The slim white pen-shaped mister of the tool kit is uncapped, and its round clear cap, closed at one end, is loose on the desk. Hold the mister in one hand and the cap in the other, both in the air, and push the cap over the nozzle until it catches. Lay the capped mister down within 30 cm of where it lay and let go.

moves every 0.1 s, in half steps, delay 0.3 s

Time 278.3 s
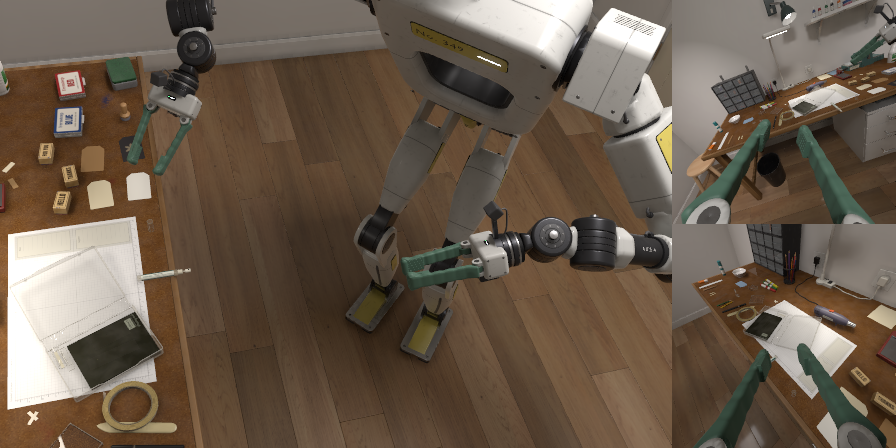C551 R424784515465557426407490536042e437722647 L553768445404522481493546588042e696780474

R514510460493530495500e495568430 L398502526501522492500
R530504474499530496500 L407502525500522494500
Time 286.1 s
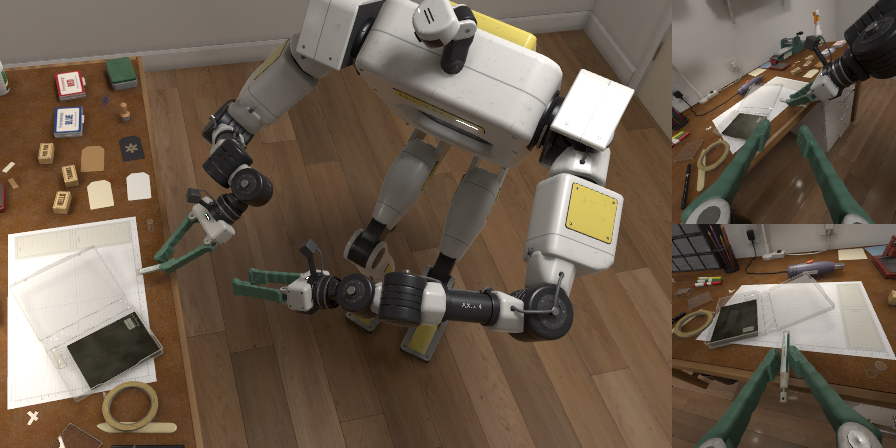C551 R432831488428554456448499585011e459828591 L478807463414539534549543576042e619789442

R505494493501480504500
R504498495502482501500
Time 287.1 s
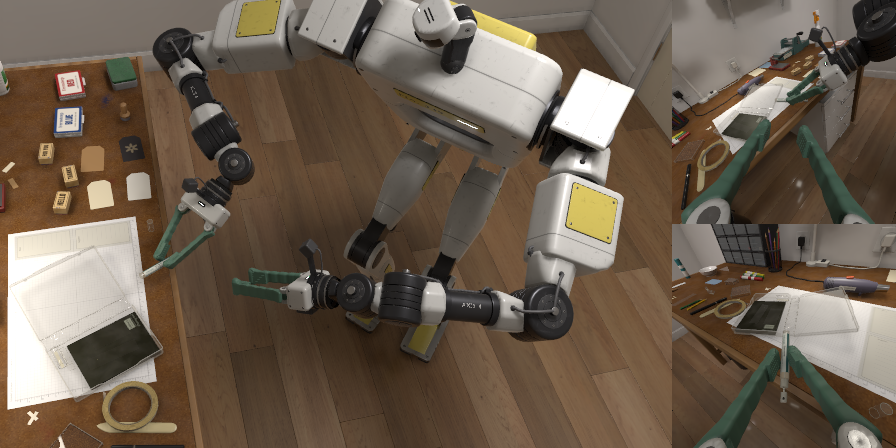C551 R433827487445549432420493560011e430785609 L478807463414539534549543576042e619789442

R503486497497464508500e503466547
R503486497499464508500e504472544
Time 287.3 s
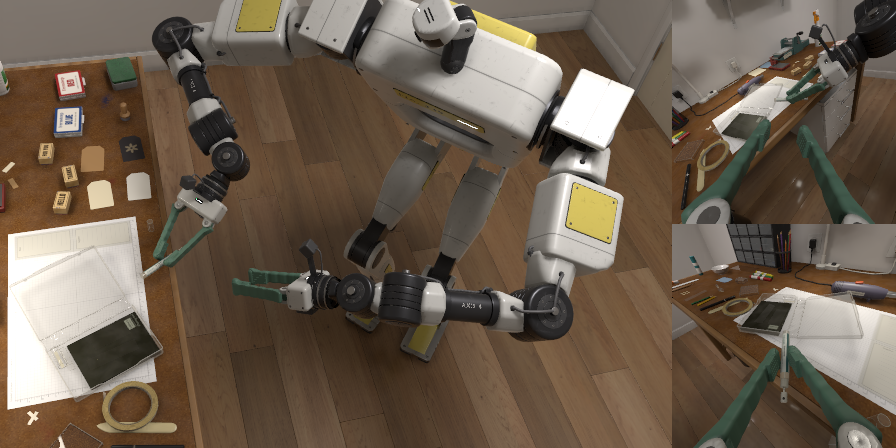C551 R434826487451548427415491551011e429781614 L478807463414539534549543576042e619789442

R504488499499464508500e505472535
R504488499499464508500e503470527
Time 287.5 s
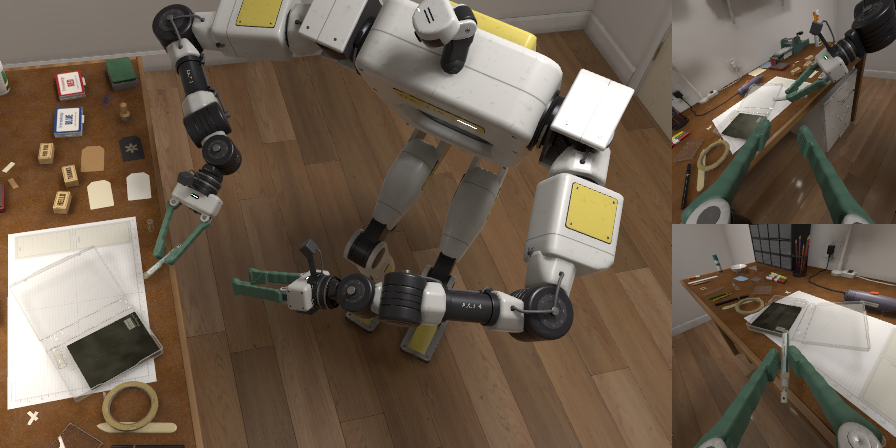C551 R434824486460545420409488539011e429776619 L479807463414539534549543576042e619789442

R504488499500466506500e503476522 L497502501
R504488499500466506500 L492500504497502501500
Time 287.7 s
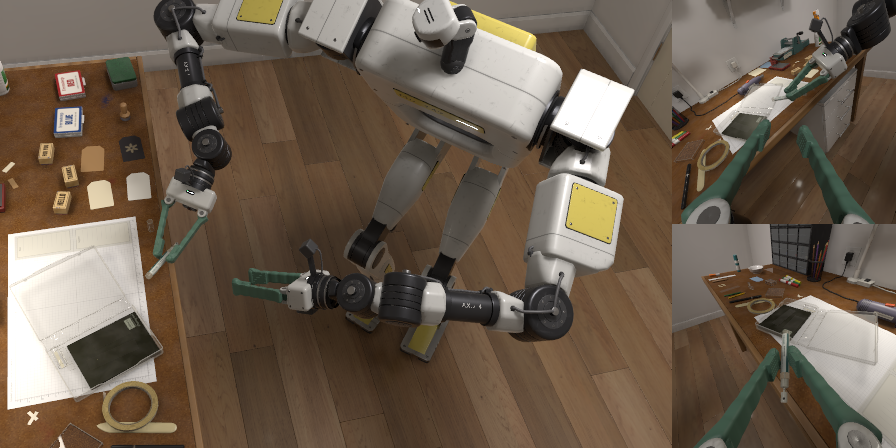C551 R434823486467544416405486530011e430773624 L478807463414539534549543576042e619789442

R504488499500464506500 L485500507493504502500
R503486499499464508500 L477498511490506505500
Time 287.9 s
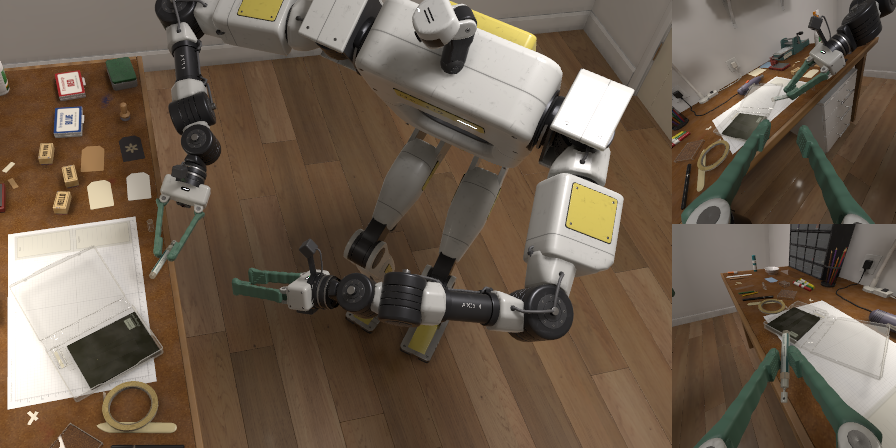C551 R435821486480543412403482513011e430770627 L478807463414539534549543576042e619789442

R504488499501464509500 L471498517489508507500
R504488499500466506500 L466500520487508506500
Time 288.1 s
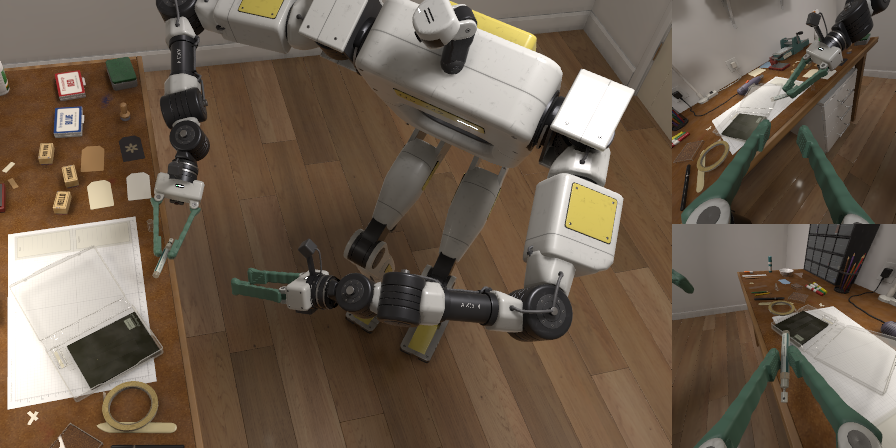C551 R436820486491543410402480501011e430768629 L478807464414539534550543575042e618789442

R504488499500466506500 L461498520487510508500
R504488499499466508500 L459498520485510507500
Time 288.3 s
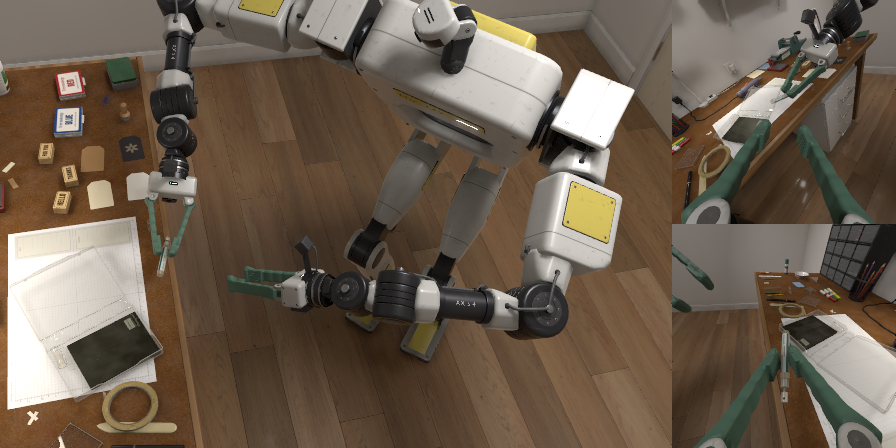C551 R436818486502542409404476487011e430767630 L475807465415539535551547572042e616788442

R504488501501464509500 L461500520485510507500e463476510
R504488501501464509500 L460498522484510509500e466468507
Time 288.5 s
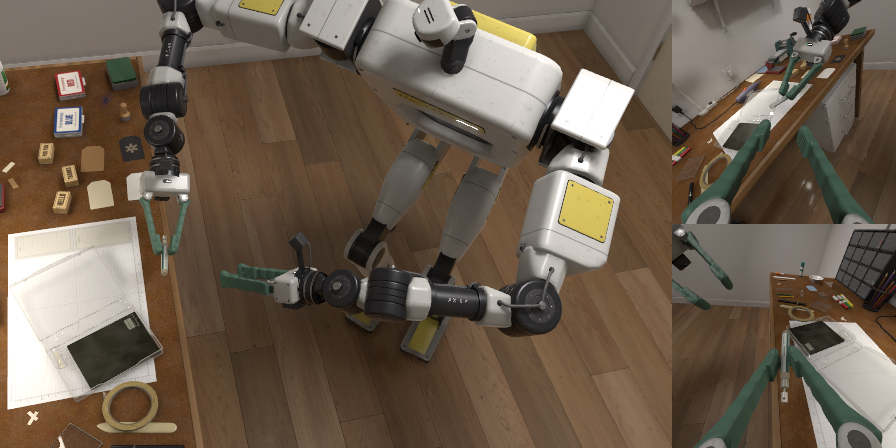C551 R436817486513543410407474475011e430766630 L471807467415538536552552568042e612787443

R506488500502466507500 L461498520485510507500e466464507
R506490502502466507500 L463498521487510508500e465464509
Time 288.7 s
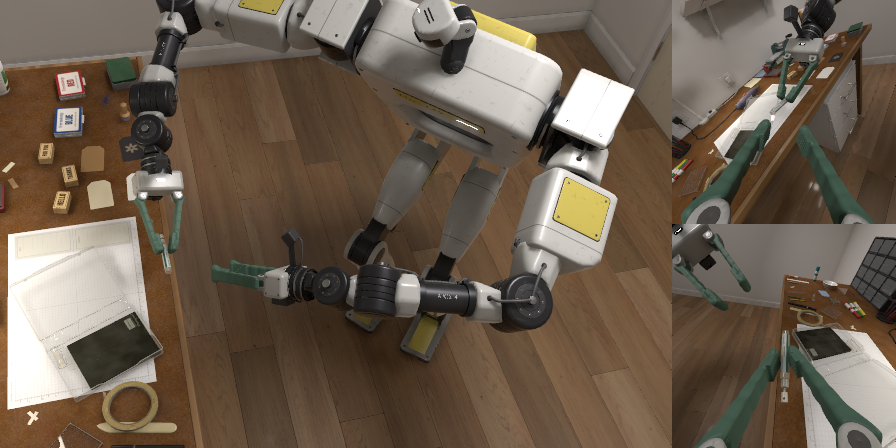C551 R437816485520542412411471465011e429766628 L468806469415538537553556564042e607785445

R504490501499466508500 L466498518487510508500e469466510
R504488501499466508500e489488447 L472498514489506507500e474470508
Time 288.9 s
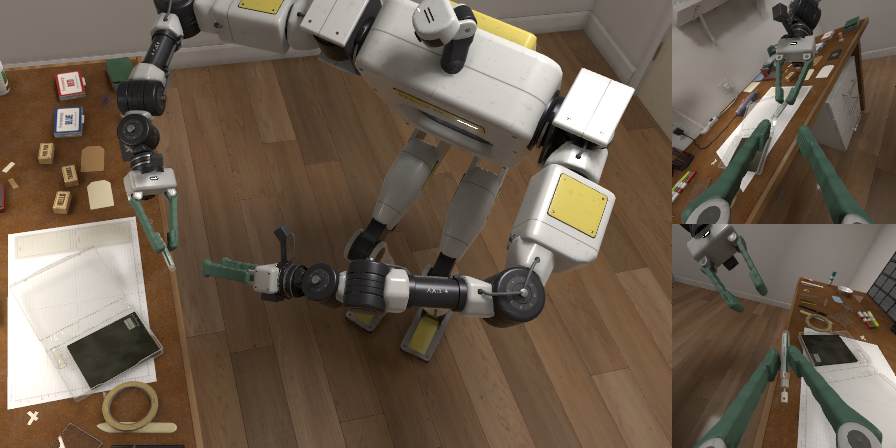C551 R437814486533544417419468451011e429767625 L462806472416537539554563557042e603782446

R504490501502474507500 L482500511492504504500e481476506
R502492501502482505500 L489500507495502502500e488484504
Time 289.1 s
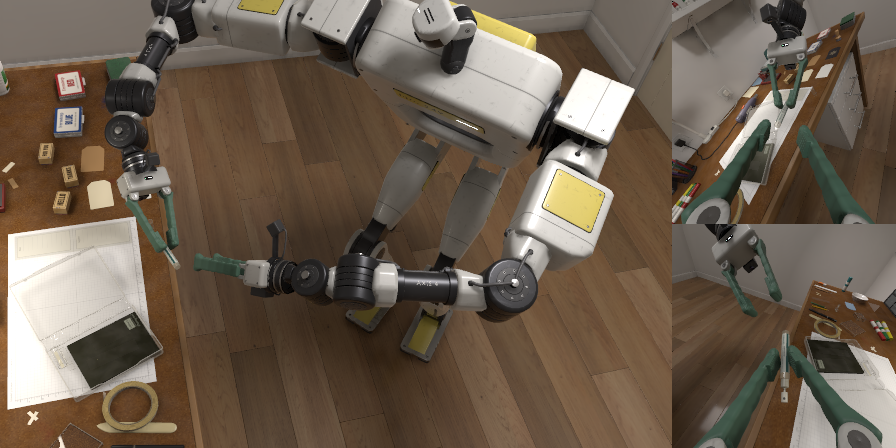C551 R438813486543545422427466441011e428767620 L458806474416537540554567551042e599778447

Le494492500
R501500498500496500500 L497500501500500500500
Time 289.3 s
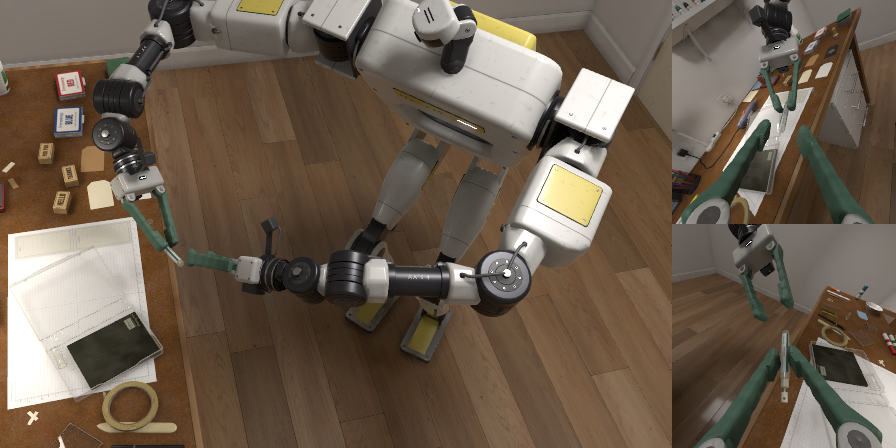C551 R438812486551546427437463432011e426766615 L455806476417537541554570546042e596774448

R500500500
hold
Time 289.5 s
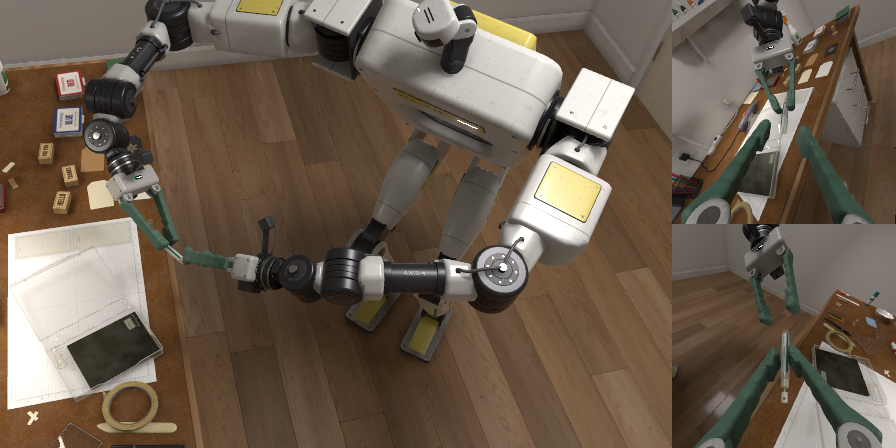C551 R439811486556547432442463427011e426765611 L453806477417537541554572544042e595772448

hold
hold
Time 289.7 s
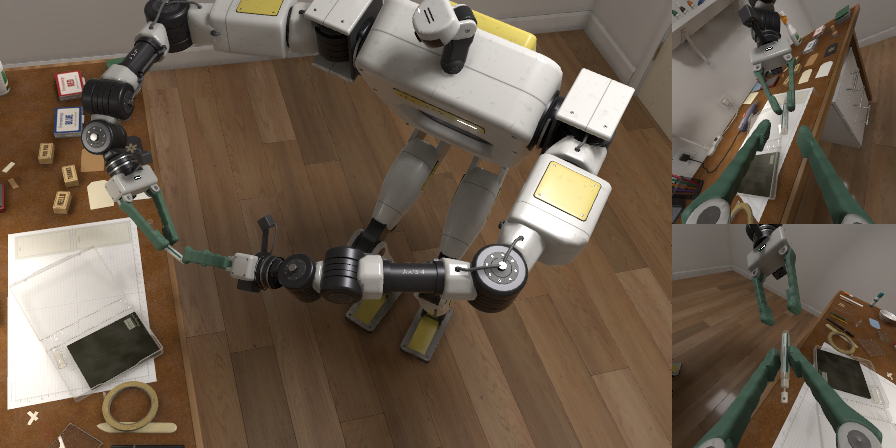C551 R439811486557547433444463426011e426765610 L453806477417537541554572544042e594772448

L492506506500500500490
L483510513500498500500e486500510
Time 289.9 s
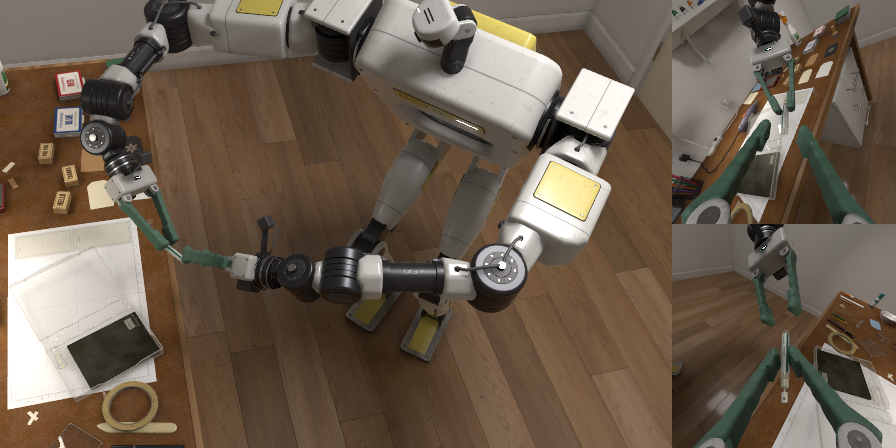C551 R439811486557547433444463426011e426765610 L453806477417537541554572544042e594772448

L474514519500496500500e480498514
L467516520501496503500e474502521
L468516519
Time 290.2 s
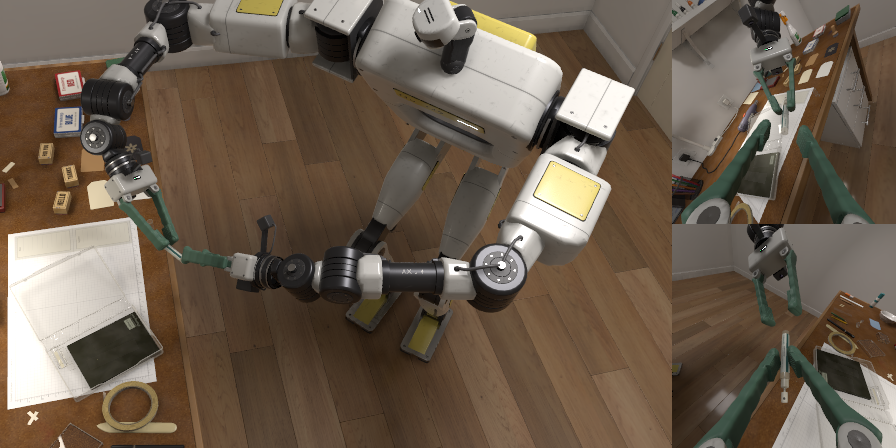C551 R439811486557547433444463426011e426765610 L452806477417537541554572544042e594772449

L474514514500498500500
L482508509e483492513
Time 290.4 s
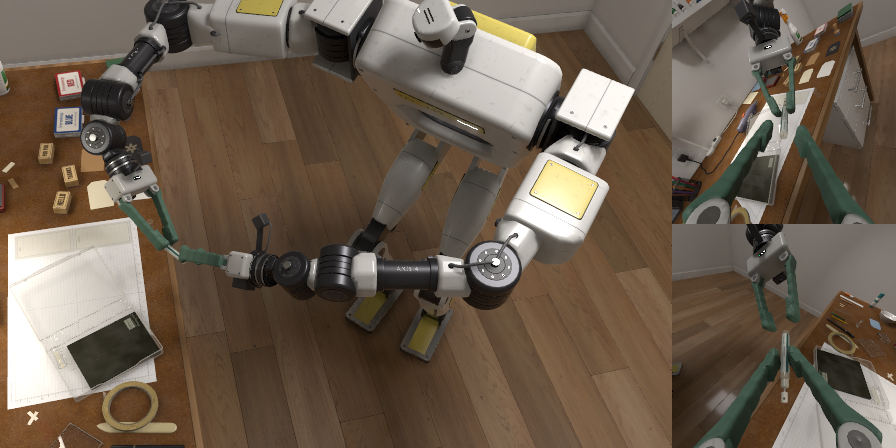C551 R439811486557547433444463426011e426765610 L450808479416537540553572545032e591772450

L488506504e489488509
L493502502
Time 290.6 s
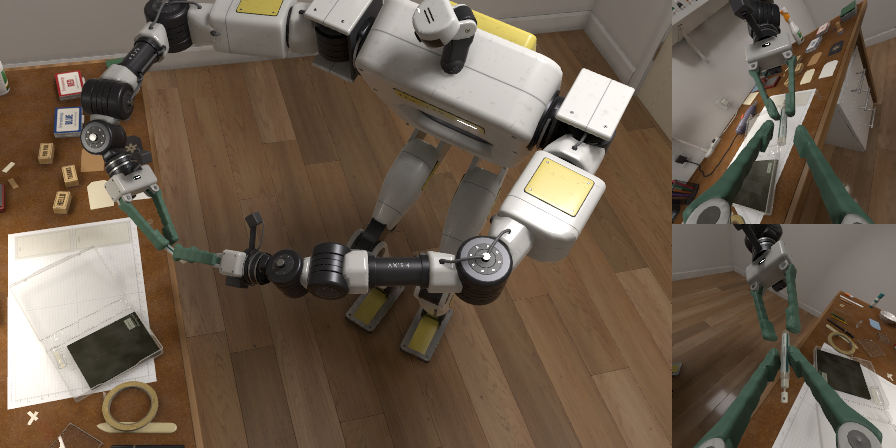C551 R439811486557547433444463426011e426765610 L446810481416536540552572546032e588772453

R501500498
hold
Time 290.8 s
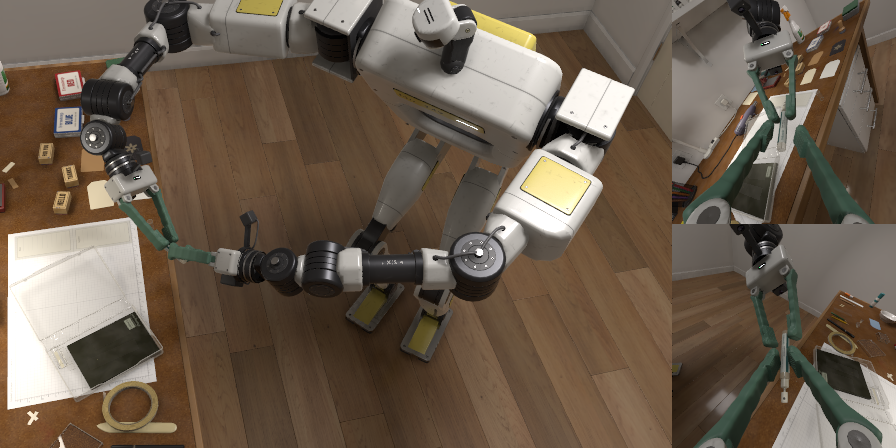C551 R439811486557547433444463426011e426765610 L444811482415536539552572546032e586771455

L501498498500500500468
hold
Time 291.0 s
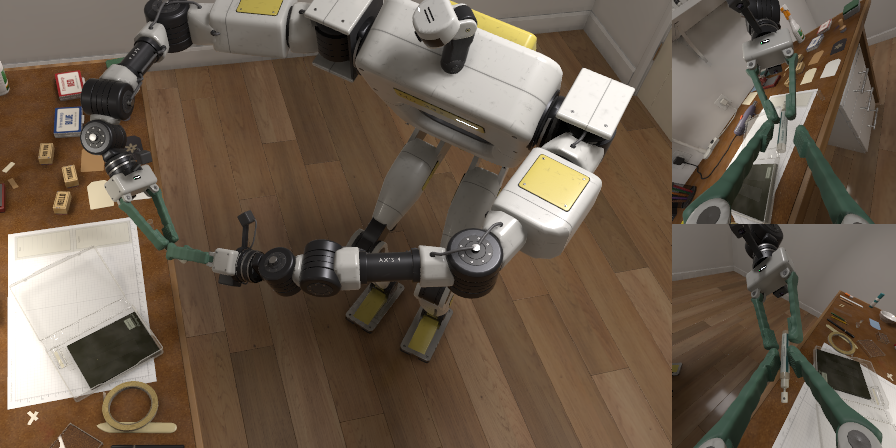C551 R439811486557547433444463426011e426765610 L443811483415536539552572546032e585771455

L500500500
hold
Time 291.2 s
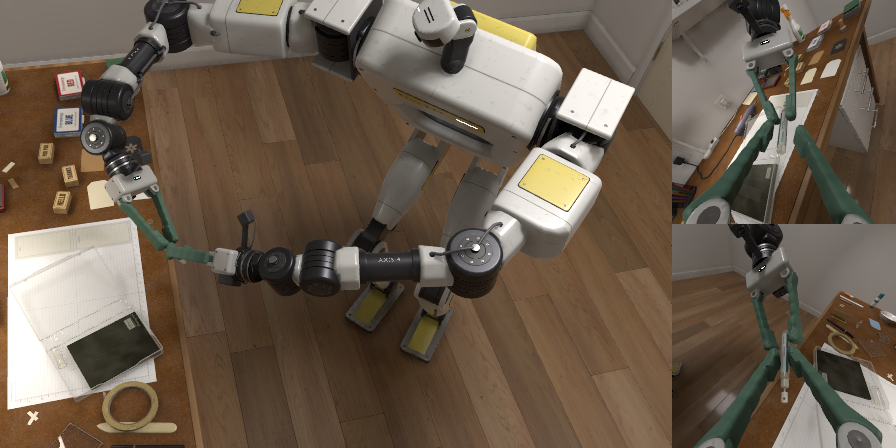C551 R439811486557547433444463426011e426765610 L443811483415536539552572546032e585771455

hold
hold
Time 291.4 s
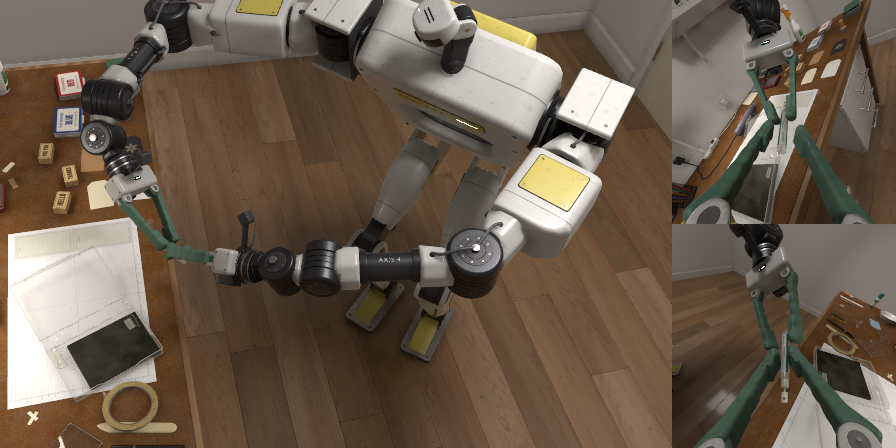C551 R439811486557547433444463426011e426765610 L443811483415536539552572546031e585771455

hold
hold
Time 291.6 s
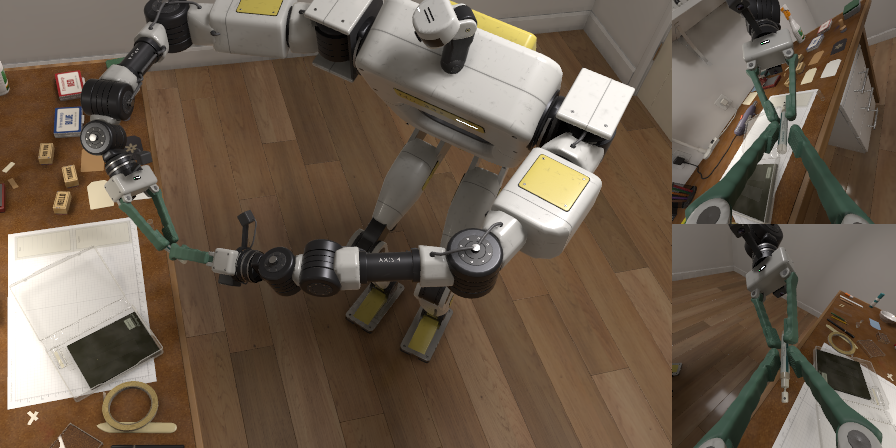C551 R439811486557547433444463426011e426765610 L443811483415536539552572546012e585771455

R500500500500500500521
hold
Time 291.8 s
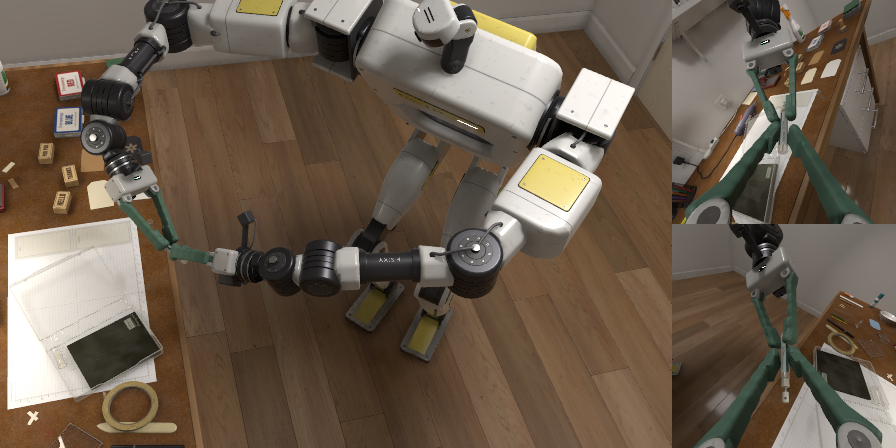C551 R439811486557547433444462426011e426765610 L443811483415536539552572546011e585771455

hold
hold
hold
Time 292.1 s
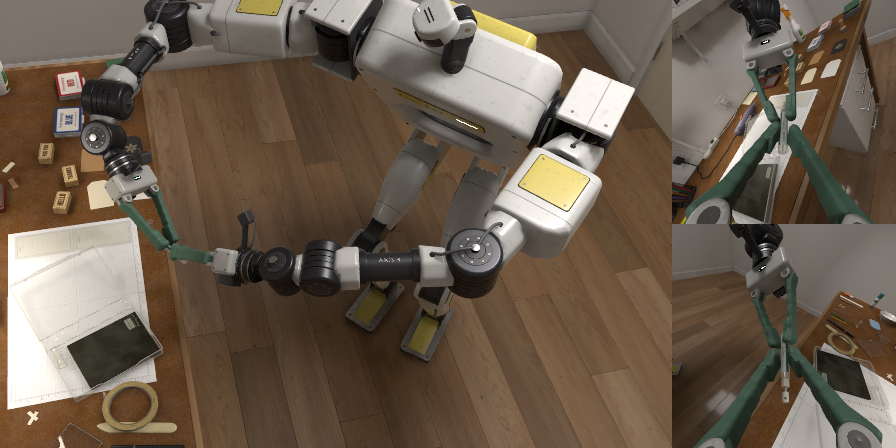C551 R439811486557547433444462426011e426765610 L443811483415536539552572546011e585771455

hold
R495496507500500500510
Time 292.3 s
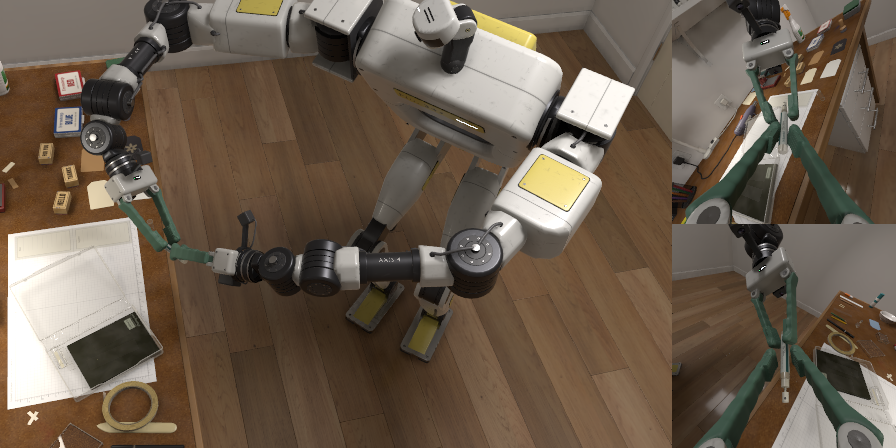C551 R439811486557547433444462426021e426765610 L443811483415536539552572546011e585771455

R486490516
R477482530501502498500 L498500499503498499500
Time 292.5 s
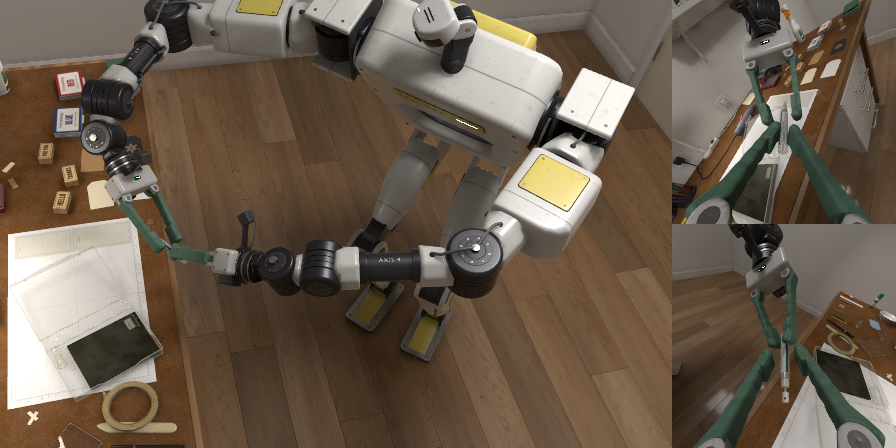C551 R439811486557547433444462426032e426765610 L443811483415536539552572546011e585771455

R467478546503506497500 L497502497507492498500
R465484551504512495500 L492504493511486498500
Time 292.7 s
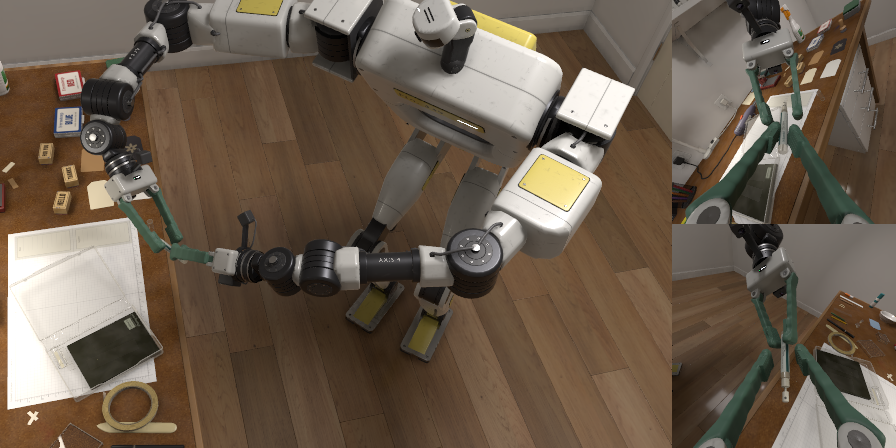C551 R438811487557547433444462426040e426765610 L443811483415536539552572546011e585771455

R475502548507520492500 L489506490518480496500
R482516545510526491500 L484510490523474495500
